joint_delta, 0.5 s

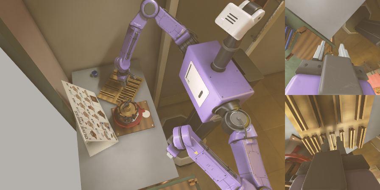R joints 136 28 7 113 -39 -37 77, 447 -292 79, 0 3 -100, -62 -78 -3, 26. L joints 77 81 120 140 -33 -128 45, 331 262 260, 0 0 -100, -87 -49 0, 47. Torso joints 798. Base. Camera 541 406 1085, -16 -49 -86, -96 28 2

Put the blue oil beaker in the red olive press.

R448483501480482544498500 L500501500501500500500500 B500500500
